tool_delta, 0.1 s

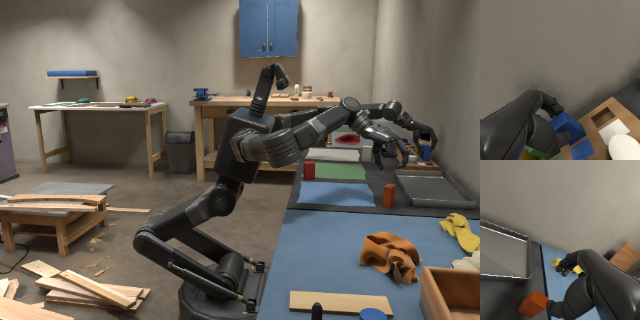R 470 321 1226, 20 97 -16, 74 -26 -62, 52, tips 15 13 124, 23 81 126, 6 80 125, -10 40 66, -21 39 60. L 799 379 1708, 25 97 -5, -94 25 22, 19, tips 15 -28 124, 24 -63 125, 6 -62 125, -10 -43 56, -22 -42 51. Base. Camera 459, 0 24 97, 100 2 0

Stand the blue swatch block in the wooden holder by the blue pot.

R500500500500500500501t500499500i500500500m500500500r500500500l501500500 L500502505500500500485t501478493i498510497m499509496r500501500l500500500
